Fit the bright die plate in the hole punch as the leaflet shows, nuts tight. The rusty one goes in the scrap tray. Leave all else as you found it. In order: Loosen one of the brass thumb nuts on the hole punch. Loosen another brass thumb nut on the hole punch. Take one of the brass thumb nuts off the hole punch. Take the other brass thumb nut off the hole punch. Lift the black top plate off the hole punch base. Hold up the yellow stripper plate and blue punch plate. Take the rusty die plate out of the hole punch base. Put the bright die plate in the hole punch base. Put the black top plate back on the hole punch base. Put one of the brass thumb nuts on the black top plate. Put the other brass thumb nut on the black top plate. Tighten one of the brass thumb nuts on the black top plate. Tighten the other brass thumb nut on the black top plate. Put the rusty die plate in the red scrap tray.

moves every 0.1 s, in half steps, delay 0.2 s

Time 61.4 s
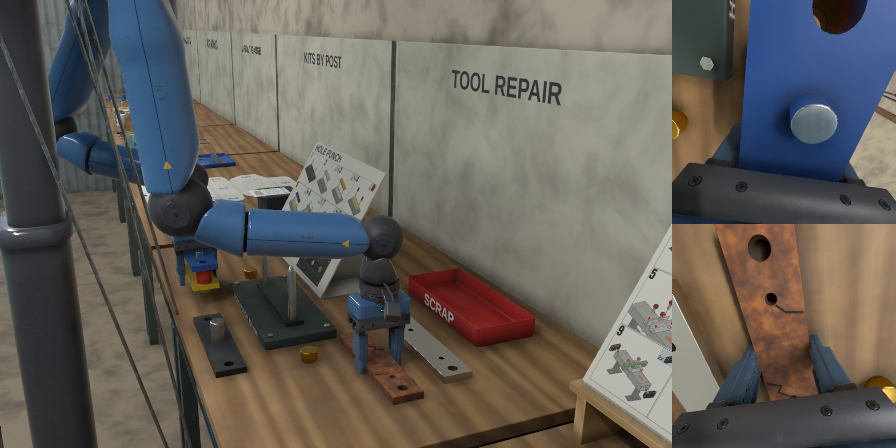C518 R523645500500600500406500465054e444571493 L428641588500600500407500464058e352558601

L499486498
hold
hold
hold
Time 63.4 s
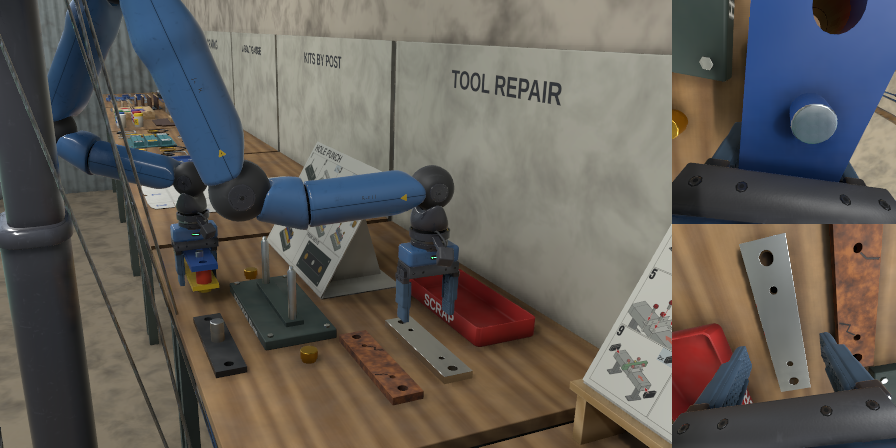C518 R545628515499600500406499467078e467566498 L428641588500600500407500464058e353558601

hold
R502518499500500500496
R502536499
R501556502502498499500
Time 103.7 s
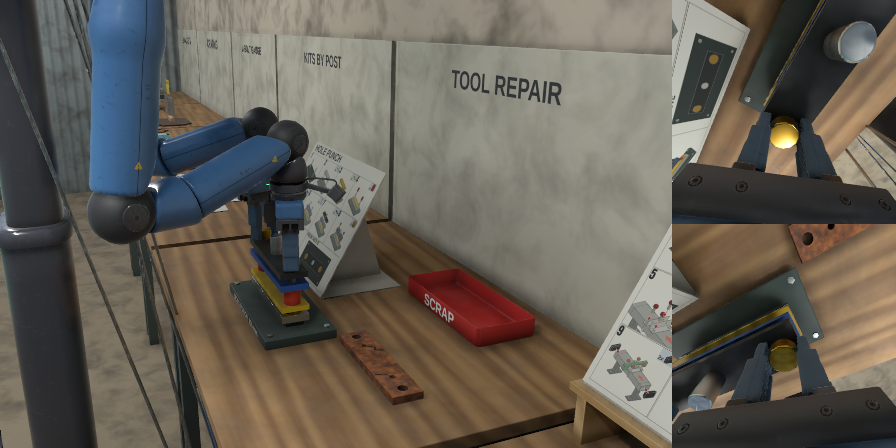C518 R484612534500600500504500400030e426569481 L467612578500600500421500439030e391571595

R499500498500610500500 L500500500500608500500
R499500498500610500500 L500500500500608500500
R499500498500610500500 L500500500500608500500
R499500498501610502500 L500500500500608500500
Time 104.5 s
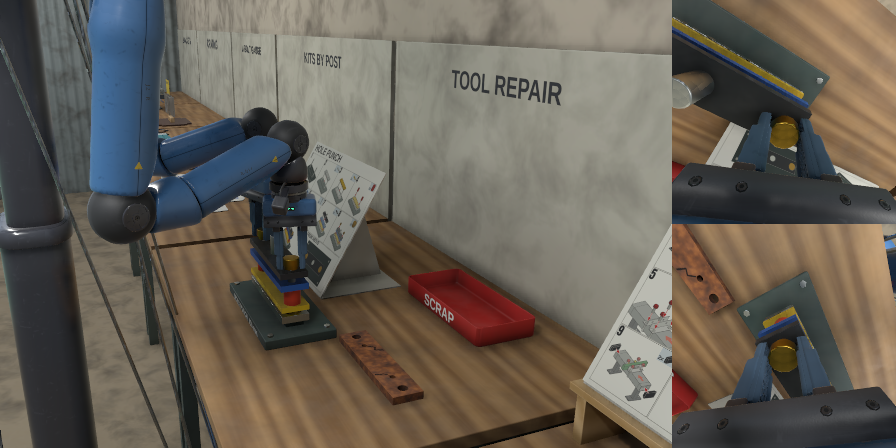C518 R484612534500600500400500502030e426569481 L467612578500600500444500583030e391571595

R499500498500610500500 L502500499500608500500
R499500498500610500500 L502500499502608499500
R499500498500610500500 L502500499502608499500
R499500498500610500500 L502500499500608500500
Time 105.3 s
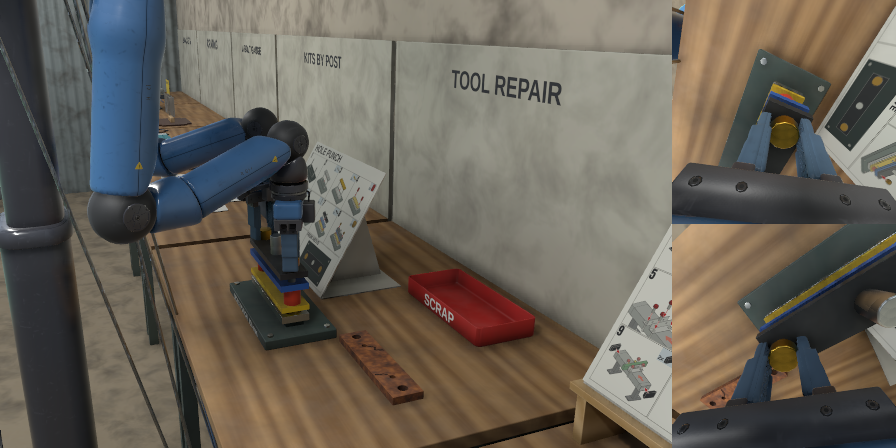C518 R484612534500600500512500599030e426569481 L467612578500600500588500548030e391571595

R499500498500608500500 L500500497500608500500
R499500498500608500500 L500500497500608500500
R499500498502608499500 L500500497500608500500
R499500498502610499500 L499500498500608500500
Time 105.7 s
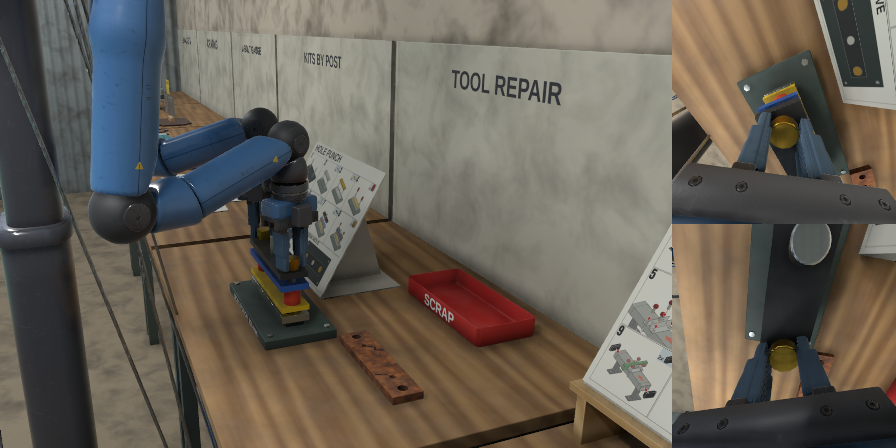C518 R484612534500600500582500558030e426570481 L467612578500600500594500467030e391571595

R499500498502610499500 L499500498500610500500
R499500498500608500500 L499500498500610500500
R499500498500600500500 L499500498500600500500
R499500498500562500500 L499500498500562500500
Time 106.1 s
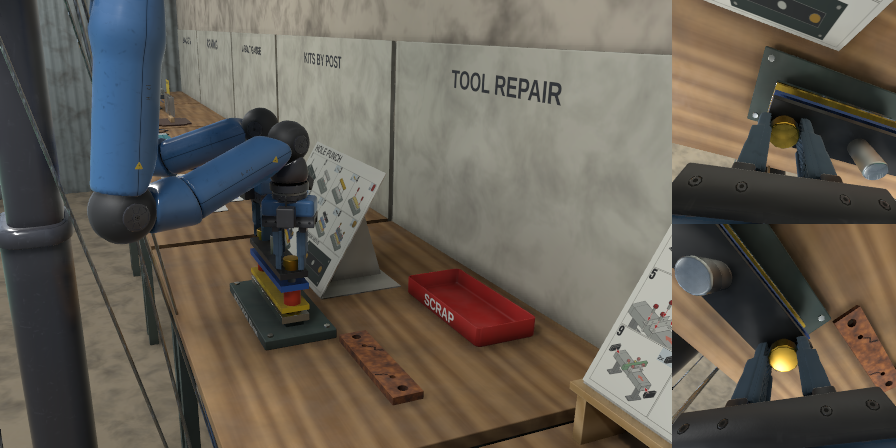C518 R484612534500600500598500478030e426569481 L467612578500600500539500408030e391571595

R499500498500522500500 L499500498500522500500
hold
hold
R499500498500500500510 L499498498500500500510
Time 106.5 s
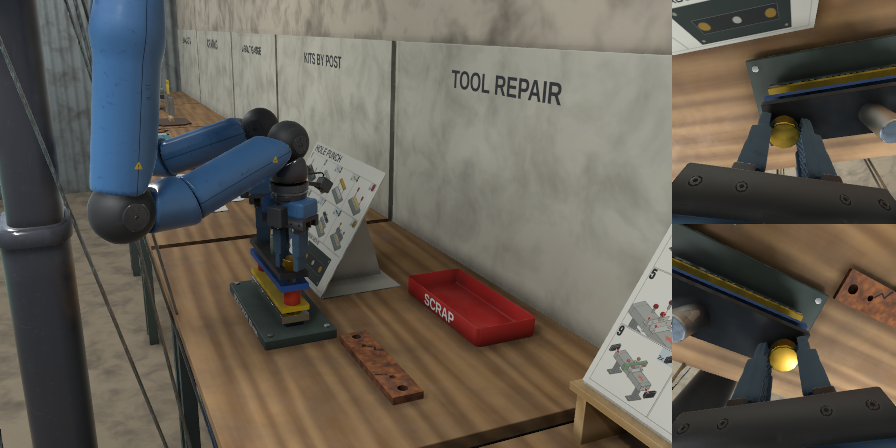C518 R484612534500600500582500443030e426569481 L467612578500600500502500400030e391571595

hold
hold
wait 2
L500500500
R501500502500492500500 L501500502500492500500
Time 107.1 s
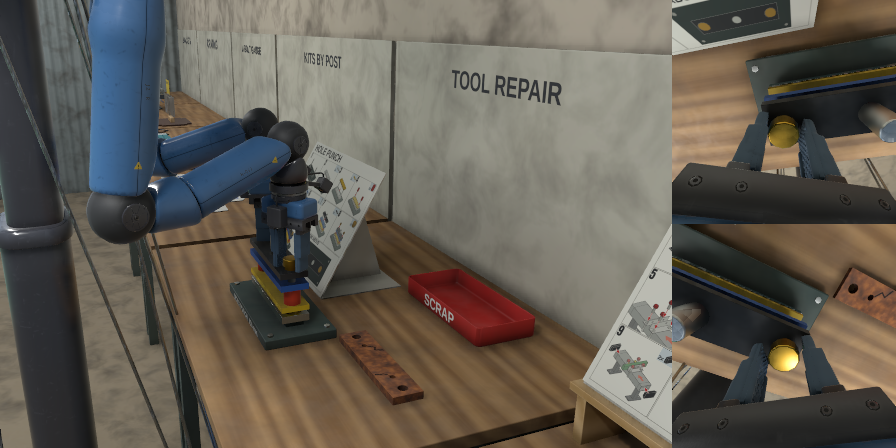C518 R484612534500600500582500443040e426569481 L467612578500600500502500400040e391571595

R501500502500454500500 L501500502500454500500
R501500502500412500500 L500500500500412500500
R500500500500394500500 L500500500500394500500
R500498500500392500500 L500500500500392500500
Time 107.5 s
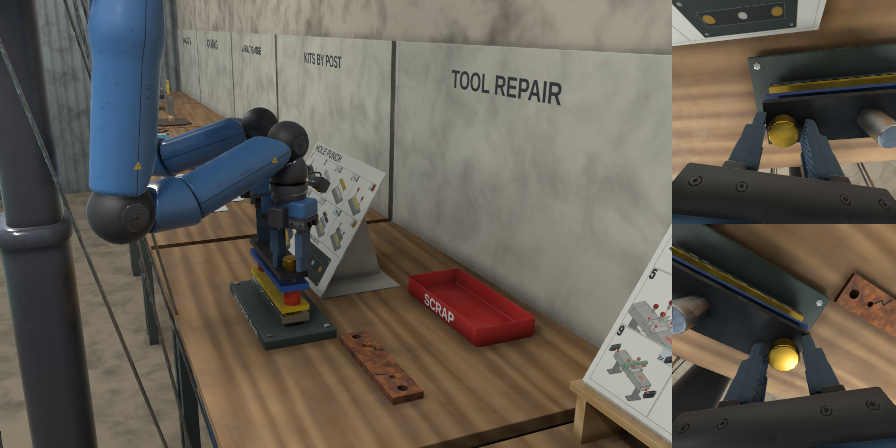C518 R484612534500600500590500456040e426569481 L467612578500600500517500401040e391571595

R499498498500392500500 L500500500500392500500
R500500500500392500500 L500500500500392500500
R500500500500392500500 L500500500500392500500
R500500500500392500500 L500500500500392500500
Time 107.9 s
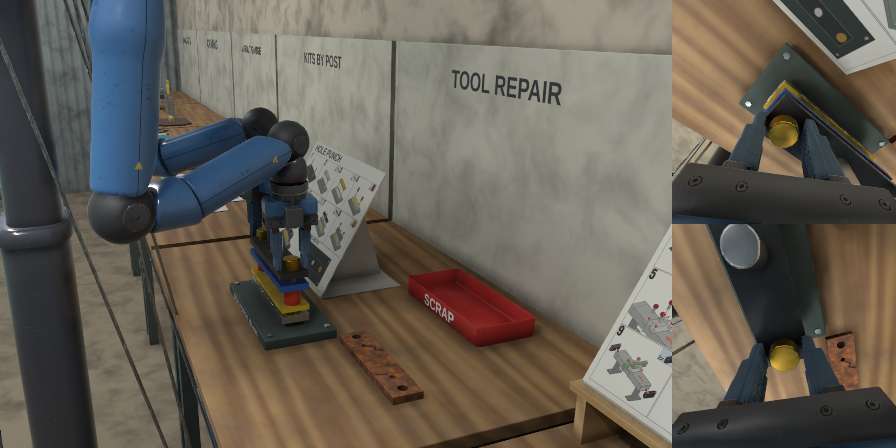C518 R484612534500600500593500536040e426569481 L467612578500600500584500445040e391571595

R500500500500390500500 L500500500500390500500
R500500500500390500500 L500500500500390500500
R500500500500392500500 L500500500500392500500
R500500500500392500500 L500500500500392500500
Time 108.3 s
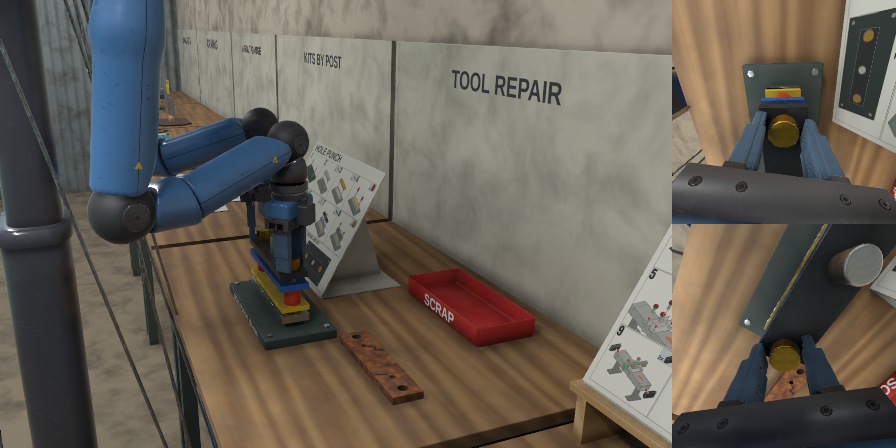C518 R484612534500600500536500593040e426569481 L467612578500600500597500525040e391571595

R500500500500392500500 L500500500500392500500
R500500500500392500500 L500500500500392500500
R500500500500392500500 L500500500500392500500
R500500500500392500500 L499500498499392498500
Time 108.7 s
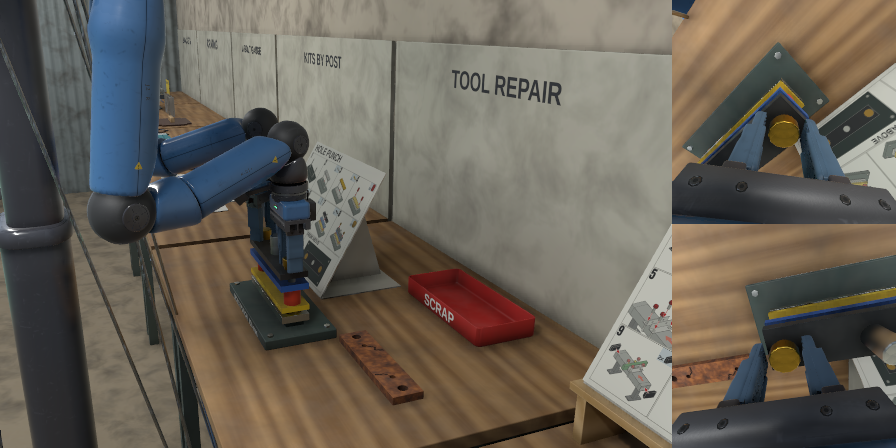C518 R484612534500600500455500589040e426569481 L467612578500600500546500589040e391571595

R500500500500392500500 L499500498499392498500
R500500500500392500500 L500498500500392500500
R500500500500392500500 L500498500500390500500
R500500500500392500500 L500500500500392500500
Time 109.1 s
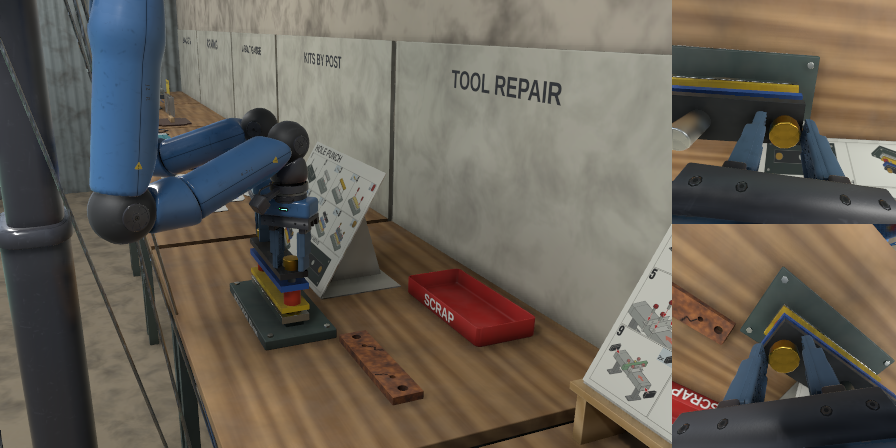C518 R484612534500600500404500527040e426569481 L467612578500600500466500594040e391571595

R500498500500390500500 L500500500500392500500
R500498500499390498500 L500500500500392500500
R500500500500392500500 L500500500499392498500
R500500500500392500500 L500500500499392498500
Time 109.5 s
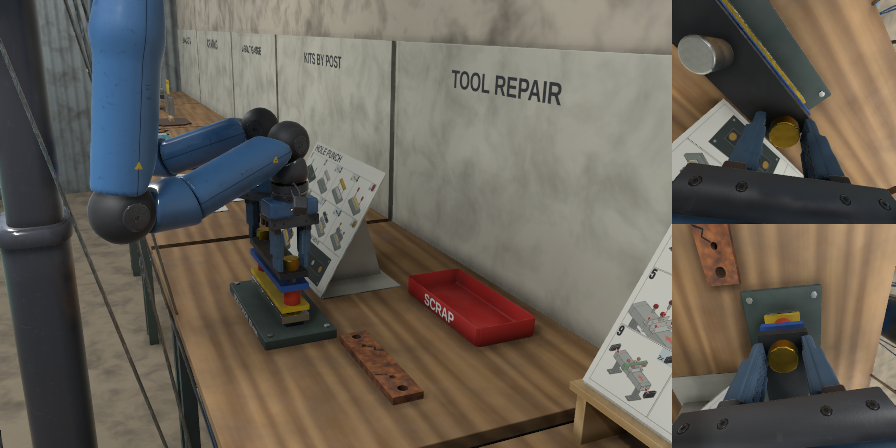C518 R484612534500600500416500446040e426570481 L467612578500600501407500538040e391571595

R500500500500392500500 L498500501500392500500
R500500500500400500500 L500500500500398500500
R500500500500438500500 L500500500500438500500
R500500500500478500500 L500500500500480500500
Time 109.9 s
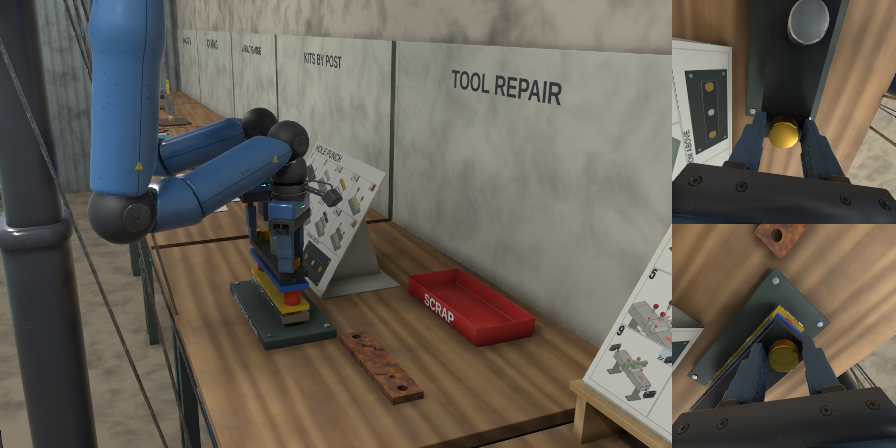C518 R484612534500600500483500401040e426570481 L467612578500600500410500457040e391571595

L500500500500496500500
R500500500500500500460 L500500500500500500460
hold
hold
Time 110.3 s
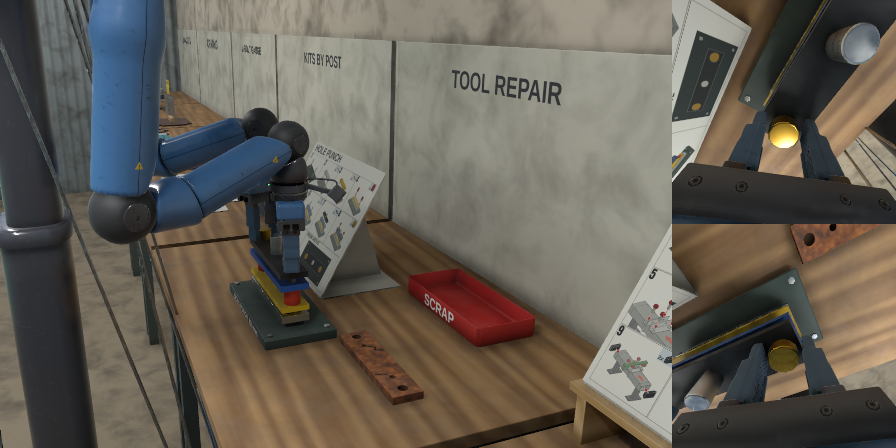C518 R484612534500600500511500401040e426570481 L467612578500600500426500433040e391571595

hold
hold
hold
R499500498500508500500 L500500500500508500500
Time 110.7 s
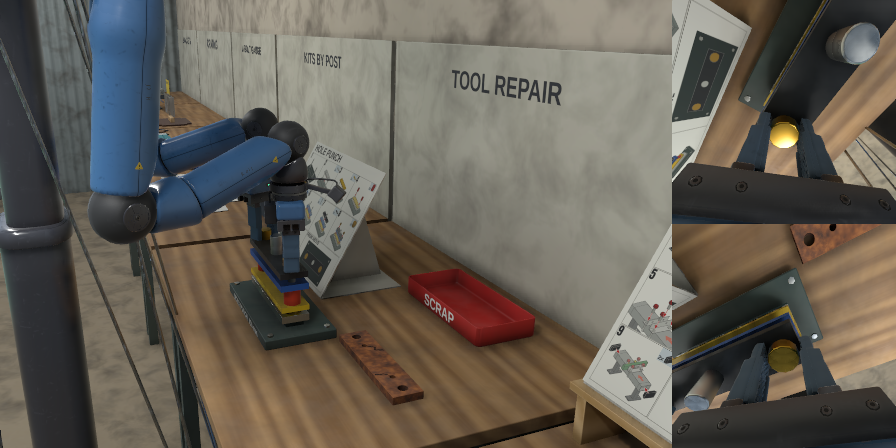C518 R484612534500600500511500401031e426570481 L467612578500600500425500434030e391571595

R499500498500548500500 L500500500500546500500
R499500498500588500500 L500500500500586500500
R499500498500604500500 L500500500500604500500
R499500498500608500500 L500500500500608500500
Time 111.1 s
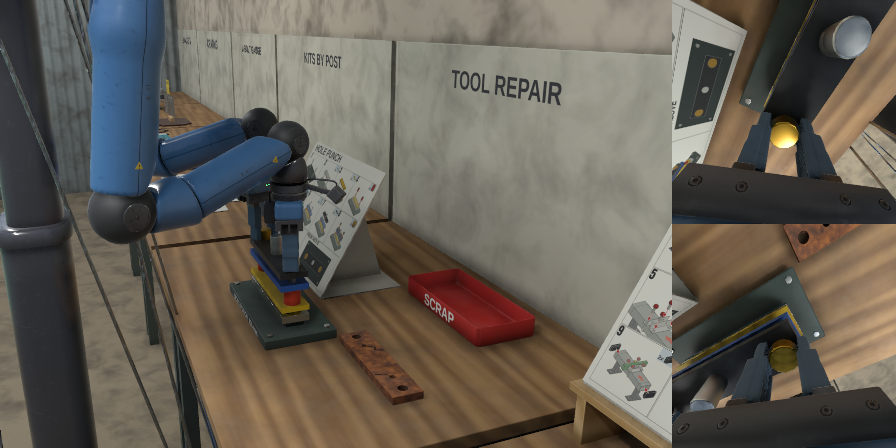C518 R484612534500600500495500400030e426570481 L467612578500600500416500446030e391571595

R499500498500610500500 L500500500500608500500
R499500498500610500500 L500500500500608500500
R499500498500610500500 L500500500500610500500
R499500498500608500500 L500500500500610500500
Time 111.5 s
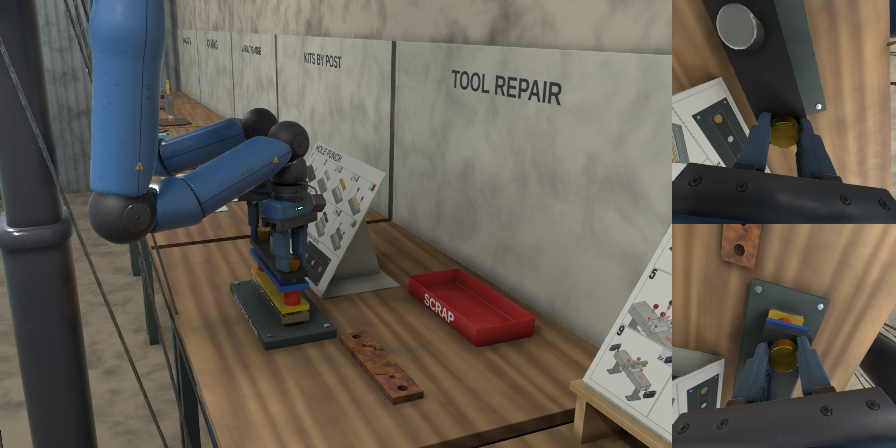C518 R484612534500600500424500435030e426570481 L467612578500600500403500524030e391571595

R499500498500608500500 L500500500500608500500
R499500498500610500500 L500500500502608499500
R499500498500610500500 L500500500502608499500
R499500498500610500500 L500500500501608502500
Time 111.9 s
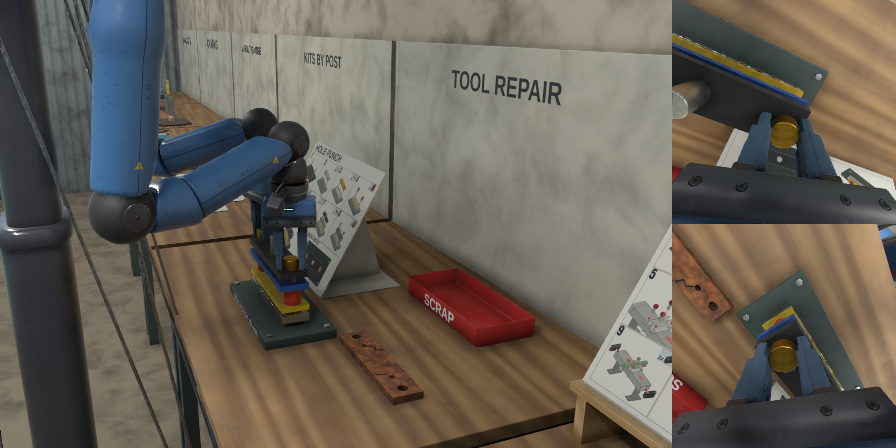C518 R484612534500600500401500512030e426570481 L467612578500600500453500588030e391571595

R499500498500608500500 L500500500501610502500
R499500498500608500500 L502500499502610499500
R499500498500610500500 L502500499502608499500
R499500498500608500500 L502500499502608499500
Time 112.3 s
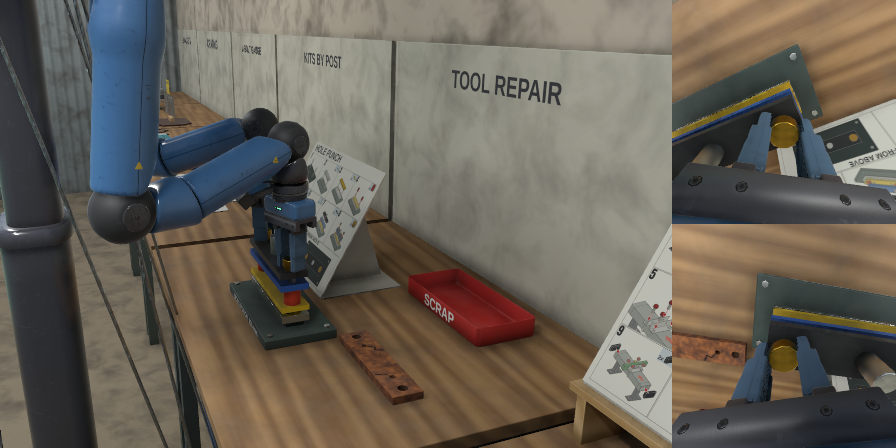C518 R484612534500600500443500582030e426569481 L467612578500600500533500594030e391571595

R499500498500608500500 L502500499502610499500
R499500498500608500500 L502500499502608499500
R499500498500610500500 L500500500502608499500
R499500498500608500500 L500500500502608499500
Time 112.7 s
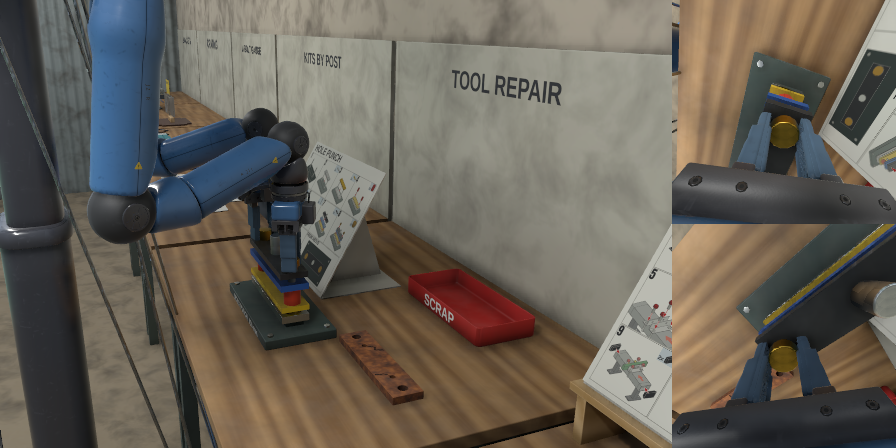C518 R484612534500600500522500597030e426569481 L467612578500600500592500538030e391571595

R499500498500608500500 L500500500500610500500
R499500498500608500500 L500500500500610500500
R499500498500610500500 L500500500500608500500
R499500498500610500500 L499500498500608500500
